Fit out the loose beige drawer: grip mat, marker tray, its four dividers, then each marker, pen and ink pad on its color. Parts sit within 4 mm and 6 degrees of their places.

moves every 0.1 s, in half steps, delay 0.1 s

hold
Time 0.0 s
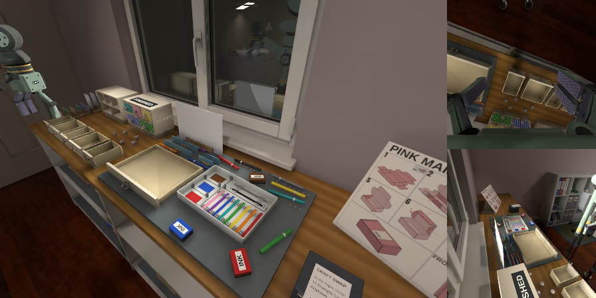C533 R342578419500600500404500529120e265541377

Re498512508
Re498526519
hold
hold
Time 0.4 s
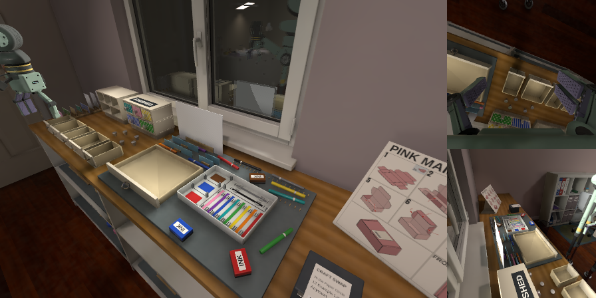C533 R342578419500600500404500530120e265543379

hold
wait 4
B501496497
B503491494
B506485490
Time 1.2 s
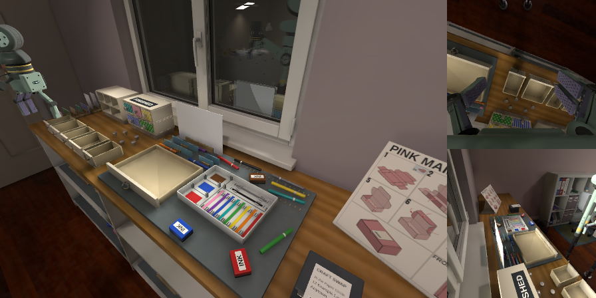C533 R344578418500600500405500530120e267544380

B507480486
B509475482
B510471480
B511466477
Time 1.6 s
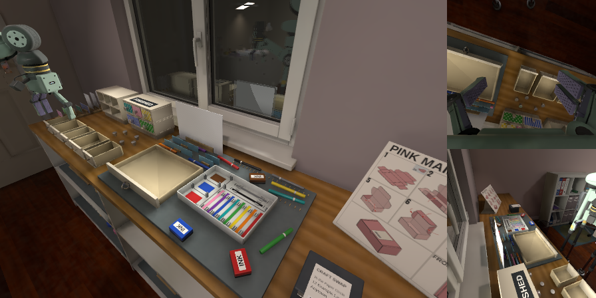C533 R359578417500600500406500534120e278544382

B512463475
B513461473
B514458471
B515457470
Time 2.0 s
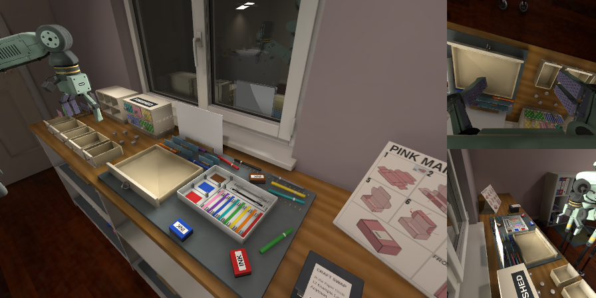C533 R386578414500600500409500541120e302544384

B515455469
B514456470
B514456469
B514458470
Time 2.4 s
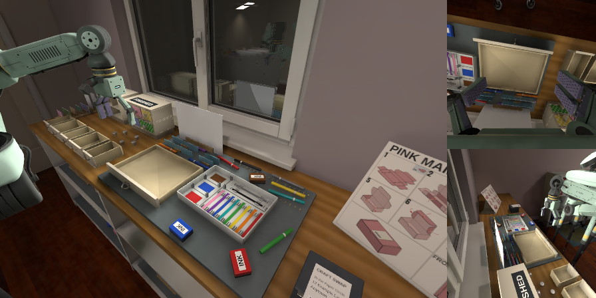C533 R422578406500600500413500550120e338544385

B514460472
B513463474
B512465476
B510469479
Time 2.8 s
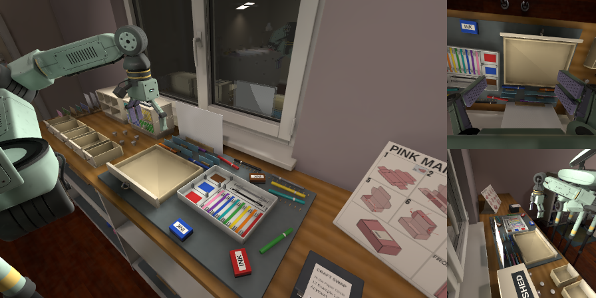C533 R446578399500600500417500556120e358544384

B509473482
B507478485
B506484488
B504489492
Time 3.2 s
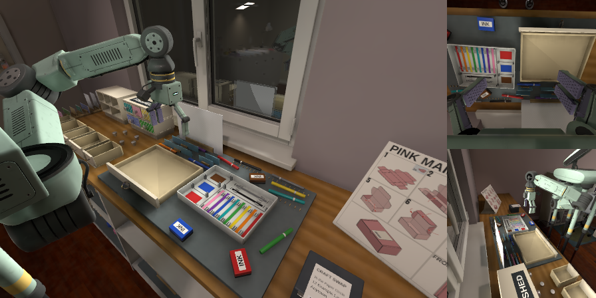C533 R463578392500600500420500560120e376544381

B502494496
hold
hold
hold
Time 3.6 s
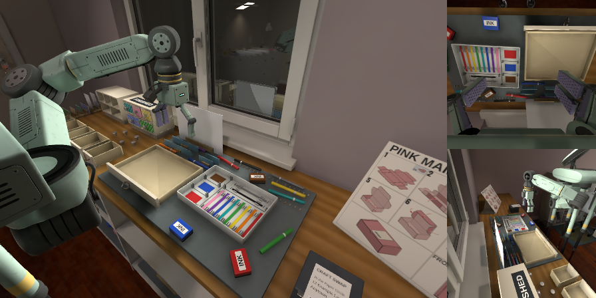C533 R466578390500600500421500561120e381544381

hold
hold
E510503
E534512
E568523
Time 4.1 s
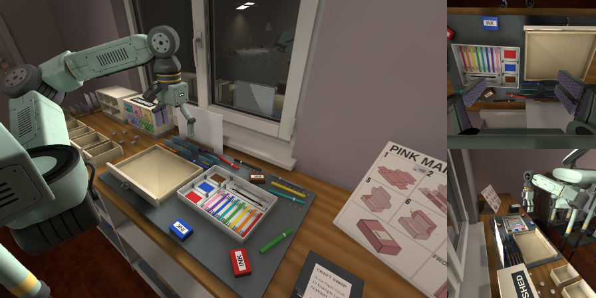C533 R466578390500600500421500561120e380544381

E601535
E623542
E629544
E619541
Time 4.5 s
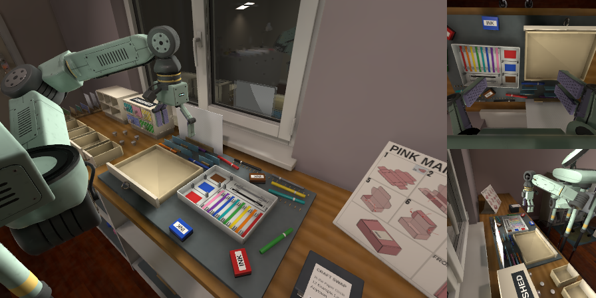C533 R466578390500600500421500561120e380544381

E593532
E557520
hold
hold
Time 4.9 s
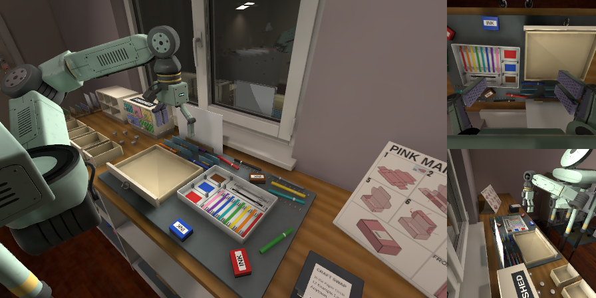C533 R466578390500600500421500561120e380544381

hold
hold
hold
hold
R501502524500486500460
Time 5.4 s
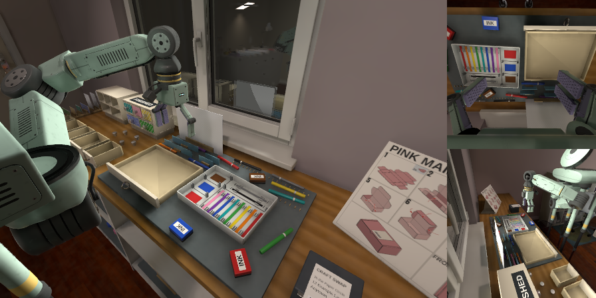C533 R466578390500600500421500561120e380544381

R504502550500470500460
R507504578500456500460
R509504597500446500460
R509506607500438500460
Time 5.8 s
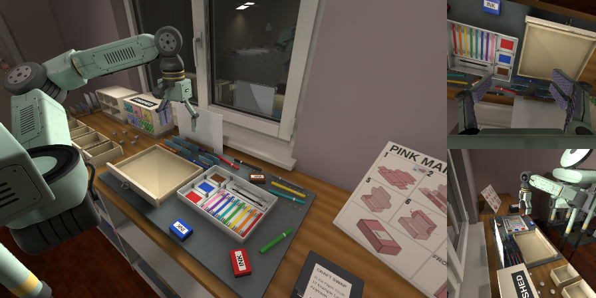C533 R467579402500600500409500541102e382543381

R509506609502436499460
R509506607503438500460e540484512
R509504607503438500460
R510504611503436500460
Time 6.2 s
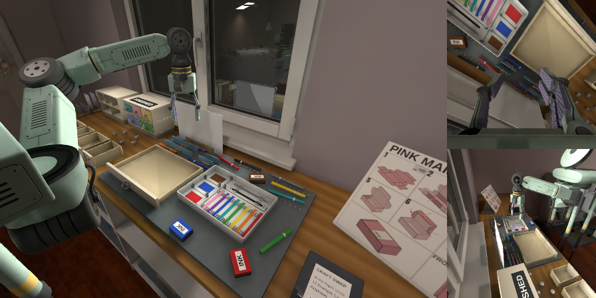C533 R469580425500600499400500497065e390540384

R510504611503436500500
R509504609503438500500
R509504607503438500500
R510504608503438500500
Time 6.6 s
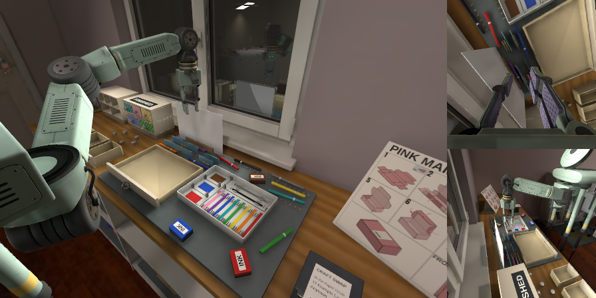C533 R471581451500600499415499447030e407541391

R511504603503442500500
R509502587504452499500
R508502562504468499500
R503500533503484500500
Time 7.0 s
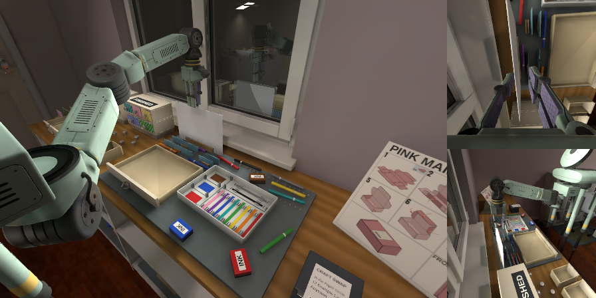C533 R472582467500600499436499423030e422544395

hold
hold
hold
R503516500502500499500
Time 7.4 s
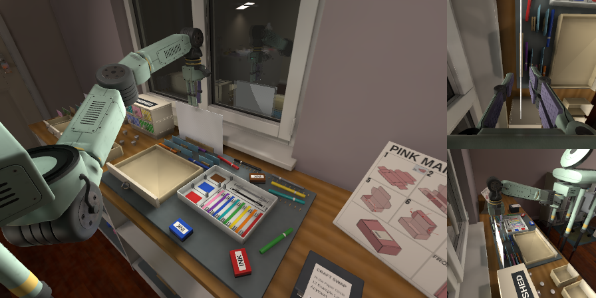C533 R472582470500600500439500421030e428546395

R503534500502500499488
R502544499
R502538499
R502530499
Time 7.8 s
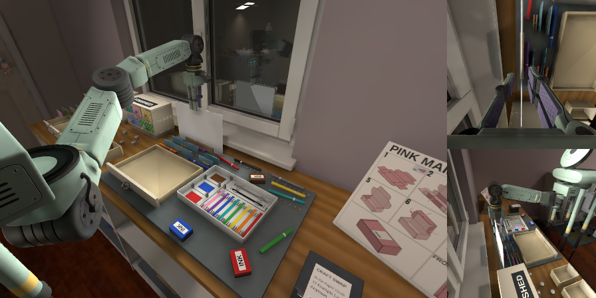C533 R473589470500600501439500421019e423548396

R500524500
R500516500
R500508500
hold
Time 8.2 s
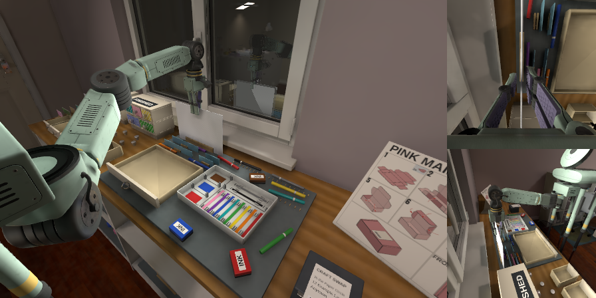C533 R473593469500600500439500421018e422549397

hold
R500500500500500500482
hold
hold
hold
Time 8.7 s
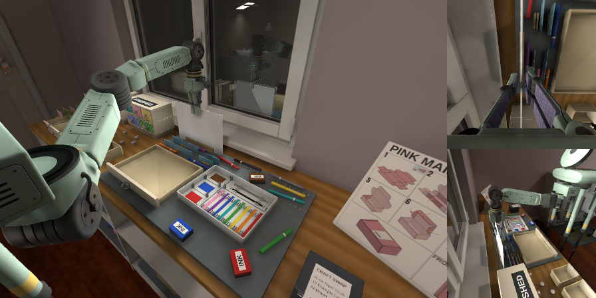C533 R473593469500600500439500421006e422550397

hold
hold
hold
hold
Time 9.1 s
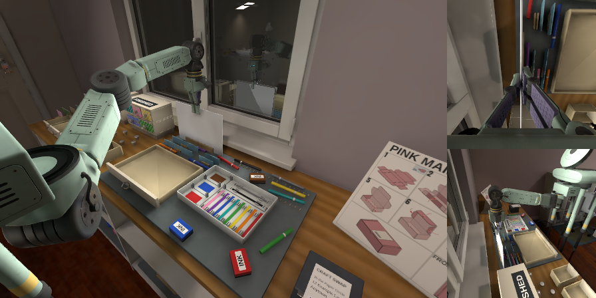C533 R473593469500600500439500421002e422550397

hold
hold
hold
hold
R500486500
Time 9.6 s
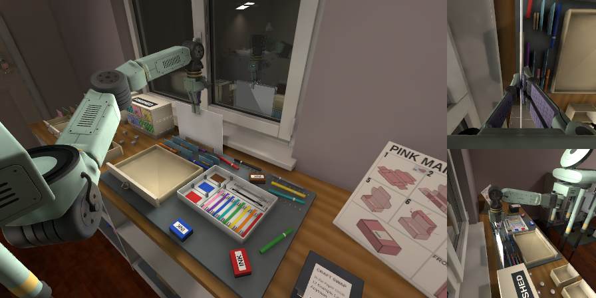C533 R473593469500600500439500421002e422550397

R500472500
R500458500
R499450498
R490450487
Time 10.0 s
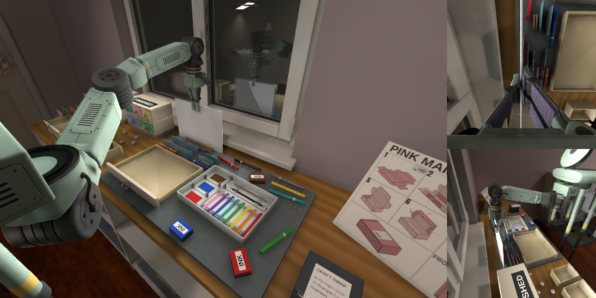C533 R473586469500600500439500421002e425547396

R477452470
R454460447
R438470424496500501500
R430484413493500501500e389466457
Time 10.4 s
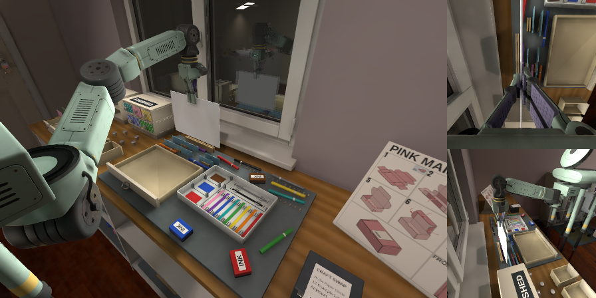C533 R466577461500600501439501421002e410540391

R429492411493500501500e393476454
R426500408493500501500e391500458
R429502411491500502500e402516462
R427508409491500502500e406528464
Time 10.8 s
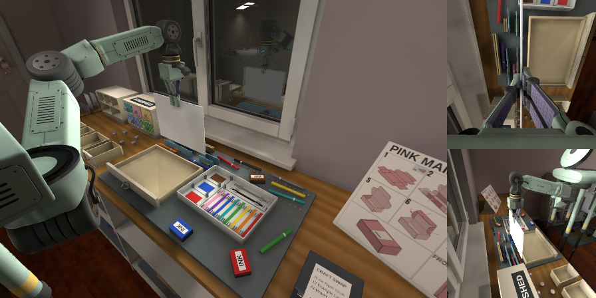C533 R452576443499600498439498421002e387538382

R427508409e409530457
R430510413493500501500e417532455
R429512411491500502500e422528449
R429516411491500502500
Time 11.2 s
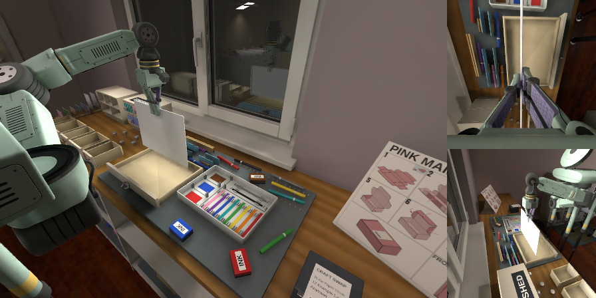C533 R437578424499600494439495421001e369544371

R431516414
R443514430494500502500
R458512446
R478510472
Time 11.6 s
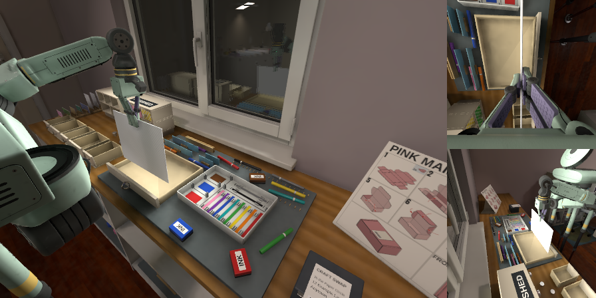C533 R425580409498600492439492421001e359547361

R491504489
hold
hold
R499516498e497488487
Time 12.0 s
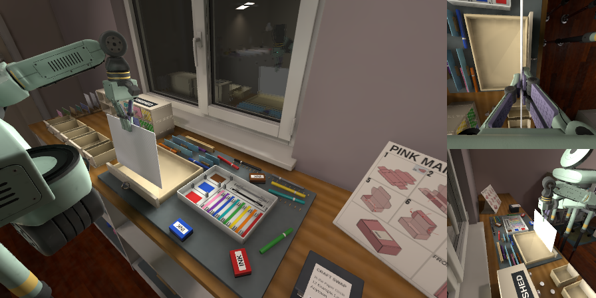C533 R422581405497599490439490421001e356548359

R495530496e494482476
R492528496e493490481
R490516500e493502491
R493512501501502502500e496502495
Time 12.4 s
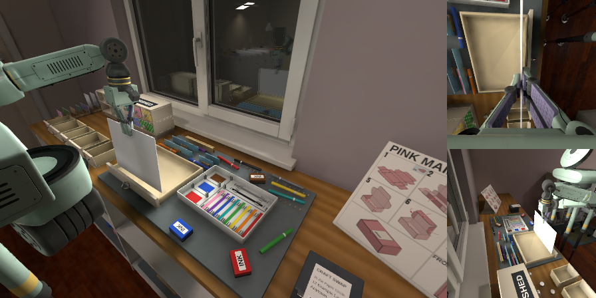C533 R421586405497599490439490421001e355546355

R496512495502502503500
R501512492504500505500
R503512488504500505500
R500514487
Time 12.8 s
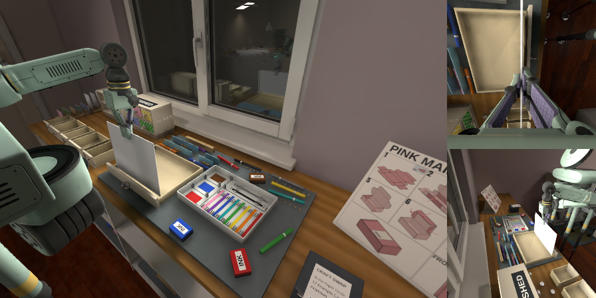C533 R420588404495600492439490421002e354546354

R496514485
R494514489
R497518492497500500520
hold
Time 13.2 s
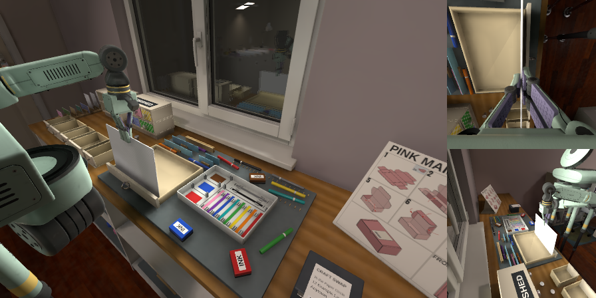C533 R420590401494600494439492421002e353547352

hold
hold
hold
hold
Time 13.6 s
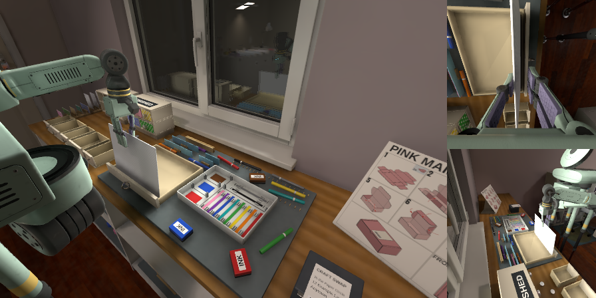C533 R420592401494600492439490422026e353548352

R502500503
R513498517492500506500
R525496536484500512500
R539502551478500517500e573486591
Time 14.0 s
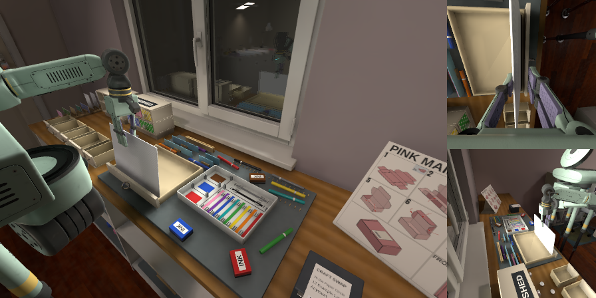C533 R421592402492599490439488422026e355547355

R545512559475500520500e585502604
R548524562475500520500
R546530560478500517500
R546538556484500515500
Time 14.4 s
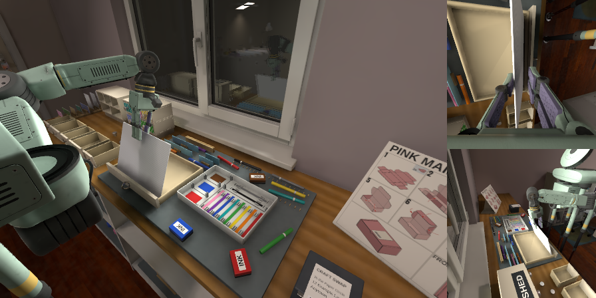C533 R430594414480594473442466426026e372546375

R544544554489500511500e580512557
R539550551493500508500e569506540
R537556547e560512535
R529556538498500501500e545514526
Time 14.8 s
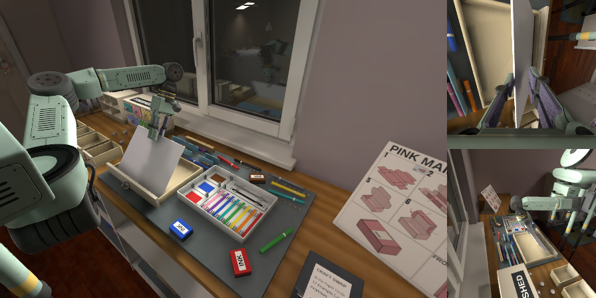C533 R440604427471588463446453430026e392550390

R520550530e533508517
R516548523e525510513
R515550519e517520512
R512550516
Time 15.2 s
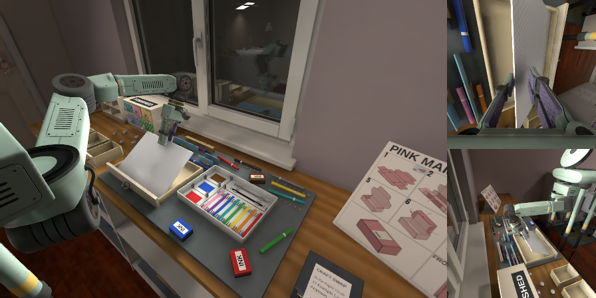C533 R444614432471588462446452431026e397552393

R510548513
R509542511
R507536509
R507526509
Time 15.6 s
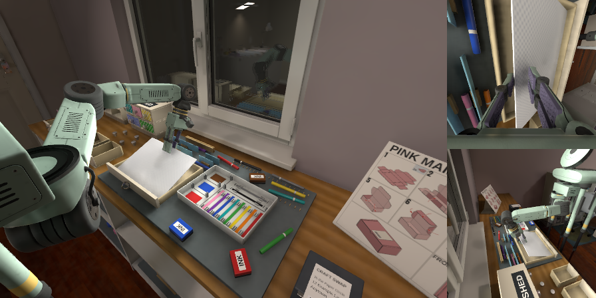C533 R446624435471588462446452431026e400558395

R509516511
R511508514
R513504513502500499500e520490503
R512490516505500496500e517476499
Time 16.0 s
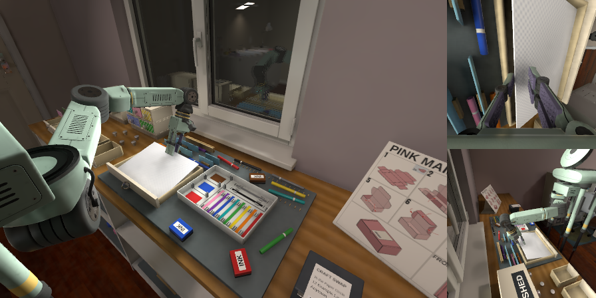C533 R448628437471588462446453431026e403560397

R513476517506500495500e516472498
R510480513505500496500e509484498
hold
hold
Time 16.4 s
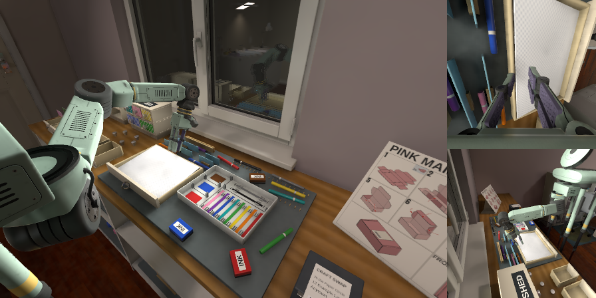C533 R451625441473590465445456429026e406556397

hold
R481508507516500488500
R463516514531500478500
R447518516541500471500
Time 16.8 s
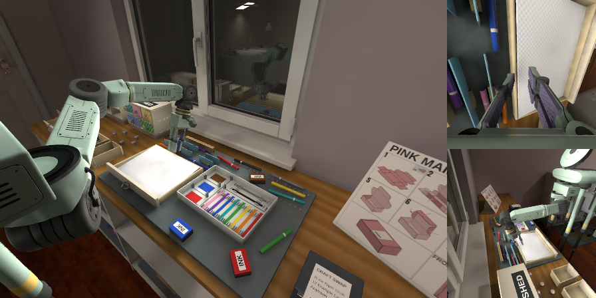C533 R448626442478593472443464426026e403555396

R452520517540500469500
R466520511527500479500
R482518503513500490500
R495512496
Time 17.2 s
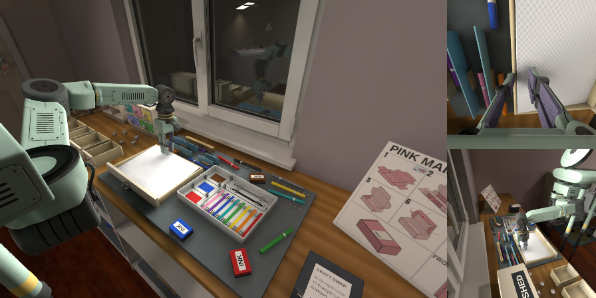C533 R440631444495600495439493421026e380553385

R494506492
R493502491
R493502491
R498492497
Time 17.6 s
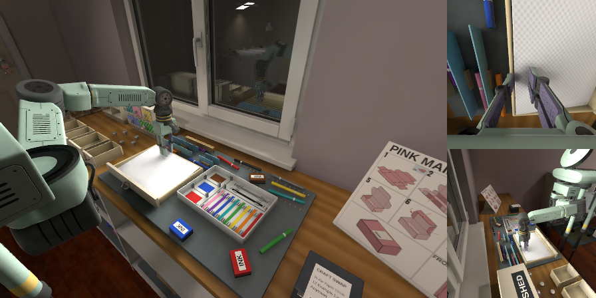C533 R439631443495600495439493421026e378553383

R501484502
R502484503
hold
hold
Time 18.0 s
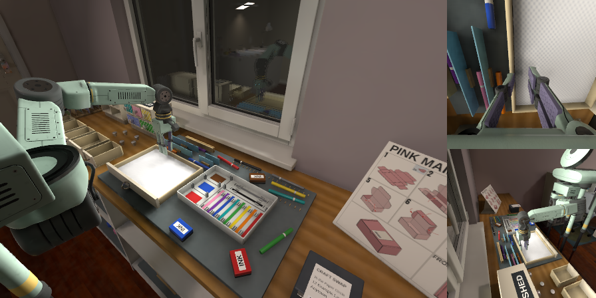C533 R439629443495600495439493421026e379552383

hold
R500488500
R503476498
R513462490500502500500e495502496
R524456479500508497496e493506498
